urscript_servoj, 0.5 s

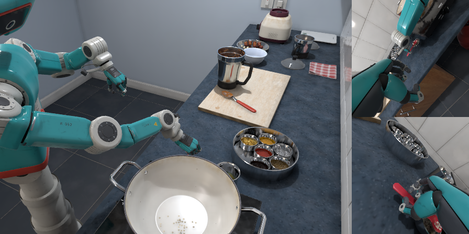R joints 58 -1 -54 35 3 -59 91, 492 -72 36, 18 15 -97, 74 -68 3, 5, tips 11 20 72, 12 39 73, 4 30 42, -7 29 37, -14 27 33. L joints 34 51 -22 130 70 -84 2, 298 121 182, 0 -1 -100, -64 77 0, 16, tips 10 -13 72, 11 -48 73, 4 -29 49, -6 -27 43, -14 -26 39. Torso joints 445. Camera 237 -654 655, 26 76 -60, 95 -32 0
servoj([1.0117, -0.0148, -0.9485, 0.6053, 0.0600, -1.0245, 1.5856]) # right
rq_move(236) # right
set_thumb([0.011, 0.020, 0.072]) # right
set_index([0.012, 0.039, 0.073]) # right
set_middle([0.004, 0.030, 0.042]) # right
set_ring([-0.007, 0.029, 0.037]) # right
set_little([-0.014, 0.027, 0.033]) # right
servoj([0.5862, 0.8843, -0.3858, 2.2737, 1.2195, -1.4721, 0.0433]) # left
rq_move(191) # left
set_thumb([0.010, -0.013, 0.072]) # left
set_index([0.011, -0.048, 0.073]) # left
set_middle([0.004, -0.029, 0.049]) # left
set_ring([-0.006, -0.027, 0.043]) # left
set_little([-0.014, -0.026, 0.039]) # left
set_torso([0.445])

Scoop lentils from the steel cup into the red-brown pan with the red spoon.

servoj([0.9639, 0.0580, -1.0283, 0.8386, 0.1384, -1.1286, 1.2788]) # right
rq_move(255) # right
set_thumb([0.012, 0.027, 0.069]) # right
set_index([0.013, 0.033, 0.070]) # right
set_ring([-0.007, 0.028, 0.037]) # right
servoj([0.5872, 0.8842, -0.3857, 2.2733, 1.2203, -1.4728, 0.0433]) # left
rq_move(192) # left
set_thumb([0.011, -0.013, 0.072]) # left
